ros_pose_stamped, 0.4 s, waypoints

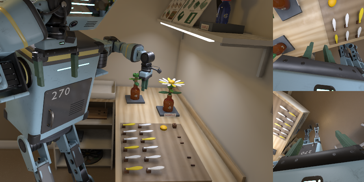R 302 -206 520, 0 0 -100, 0 -100 0, 110. L 169 550 243, -2 0 -100, 13 -99 0, 34. Base. Camera 828 -592 733, -50 79 -36, 83 56 7
right_pose: {position: {x: 0.3025, y: -0.2058, z: 0.5198}, orientation: {x: -1.000, y: 0.000, z: -0.002, w: 0.001}}
right_gripper: {position: 0.1100}
left_pose: {position: {x: 0.1688, y: 0.5497, z: 0.2426}, orientation: {x: -0.998, y: -0.064, z: 0.009, w: 0.002}}
left_gripper: {position: 0.0342}
base: {forward: 0.0000, left: 0.0000, turn_left: 0.000}

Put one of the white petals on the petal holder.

right_pose: {position: {x: 0.3024, y: -0.2055, z: 0.5196}, orientation: {x: -1.000, y: 0.000, z: -0.001, w: 0.001}}
left_pose: {position: {x: 0.2634, y: 0.4471, z: 0.1999}, orientation: {x: -0.988, y: -0.155, z: 0.005, w: 0.004}}
